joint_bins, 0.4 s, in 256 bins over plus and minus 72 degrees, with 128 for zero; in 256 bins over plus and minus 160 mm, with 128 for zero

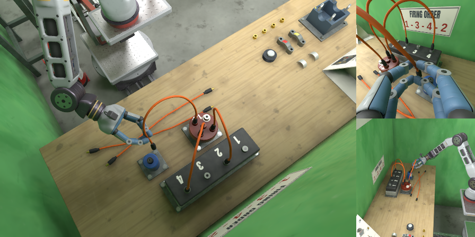R joints 39 34 104 85 58 -40, 908 -229 189, 77 47 -44, 50 -86 -4, 3, tips 20 -10 148, 18 9 147, -18 1 145, -18 -8 147. Torso joints 394. Base. Camera 1145 -248 926, -29 18 -94, 56 83 -2

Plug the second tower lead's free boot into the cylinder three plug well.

139 133 123 96 127 133 0 128 130 126 128 125 124 128 125 125 128 130 124 128 128 128 128
